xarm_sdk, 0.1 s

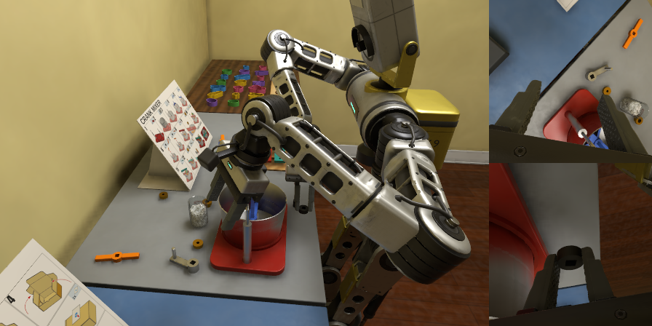R 223 90 88, -1 45 -89, -100 -4 0, 26. L 407 389 301, 38 -1 -92, 51 -83 22, 64. Base. Camera 306 887 705, 9 -85 -52, -99 -11 0
right.set_servo_cartesian([222.9, 89.9, 87.7, -179.9, 26.8, -87.9])
right.set_gripper_position(200)
left.set_servo_cartesian([406.5, 389.4, 300.6, 166.8, -18.3, 35.9])
left.set_gripper_position(492)
base.move(0.0, 0.0, 0.0)

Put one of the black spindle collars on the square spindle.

right.set_servo_cartesian([232.4, 90.7, 131.8, -179.8, 26.6, -84.6])
right.set_gripper_position(0)
left.set_servo_cartesian([406.5, 389.4, 300.9, 166.8, -18.3, 35.9])
base.move(-0.1, 0.0, 0.0)
